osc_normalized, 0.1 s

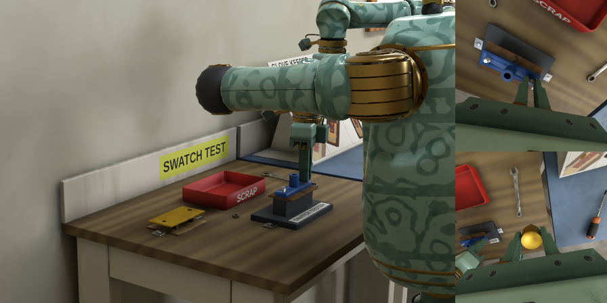R 405 -288 1061, 1 1 -100, 0 -100 -1, 37. L 349 -72 940, 0 0 -100, 25 -97 0, 12. Base. Camera -388 1345 1387, 54 -81 -24, -83 -56 1

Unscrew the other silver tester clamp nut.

[0.000, 0.000, 0.000, 0.000, 0.000, 0.000, 0.42, 0.001, -0.004, 0.000, -0.005, -0.003, 0.336, 1.00, 0.000, 0.000, 0.000]
